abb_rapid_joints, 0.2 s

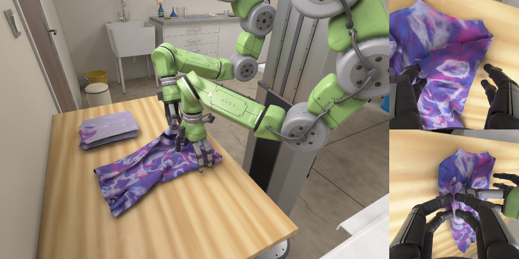R joints 6 -49 48 108 151 141 32, 278 -114 75, -4 42 -91, -8 90 42, 0, tips 19 -8 144, 18 8 144, -18 8 144, -18 -8 143. L joints -47 -40 50 93 47 -132 23, 258 15 23, -1 3 -100, -31 95 3, 115, tips 18 65 147, 18 -66 147, -18 -65 147, -18 66 147. Torso joints 742. Base. Camera 437 542 518, -27 -78 -57, -95 32 1
T_ROB_R: MoveAbsJ [6.1,-49.4,48.2,107.8,151.0,141.5,32.0], vmax, fine, tool0;
T_ROB_R: g_MoveTo 0.1;
T_ROB_R: Set_thumb [18.7,-8.2,144.0];
T_ROB_R: Set_index [18.4,7.8,143.5];
T_ROB_R: Set_middle [-18.4,8.3,143.9];
T_ROB_R: Set_ring [-18.4,-8.0,143.4];
T_ROB_L: MoveAbsJ [-46.8,-40.2,50.1,93.2,47.3,-132.0,23.1], vmax, fine, tool0;
T_ROB_L: g_MoveTo 114.6;
T_ROB_L: Set_thumb [18.5,64.9,146.9];
T_ROB_L: Set_index [18.4,-65.7,146.9];
T_ROB_L: Set_middle [-18.4,-65.3,146.7];
T_ROB_L: Set_ring [-18.4,66.0,147.0];
Set_torso [742.3];
Set_base [0.0,0.0,0.0];

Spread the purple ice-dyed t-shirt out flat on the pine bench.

T_ROB_R: MoveAbsJ [7.0,-49.6,48.6,107.5,150.7,141.9,30.8], vmax, fine, tool0;
T_ROB_R: g_MoveTo 0.0;
T_ROB_R: Set_thumb [18.5,13.1,131.9];
T_ROB_R: Set_index [18.4,-22.7,124.1];
T_ROB_R: Set_middle [-18.4,-22.8,124.5];
T_ROB_R: Set_ring [-18.4,22.5,124.3];
T_ROB_L: MoveAbsJ [-47.5,-39.5,51.6,91.0,48.5,-134.6,25.3], vmax, fine, tool0;
T_ROB_L: g_MoveTo 111.8;
T_ROB_L: Set_thumb [18.5,62.9,146.9];
T_ROB_L: Set_index [18.4,-61.7,147.9];
T_ROB_L: Set_middle [-18.4,-60.3,147.7];
T_ROB_L: Set_ring [-18.4,62.0,148.0];
Set_base [-0.2,0.0,0.0];
